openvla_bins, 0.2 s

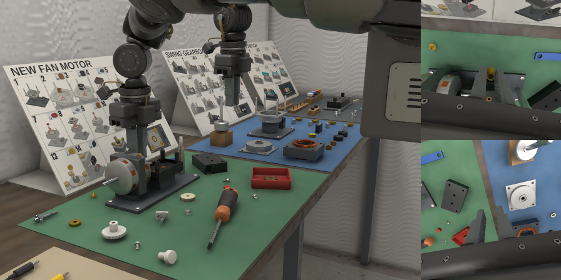R 57 -102 1104, 1 96 27, 50 -23 84, 19. L -162 31 949, 0 96 27, 63 -21 75, 15. Base. Camera 345, -1 -96 -26

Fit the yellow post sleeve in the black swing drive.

128 128 128 128 128 128 45 158 102 130 129 142 131 1 128 128 128
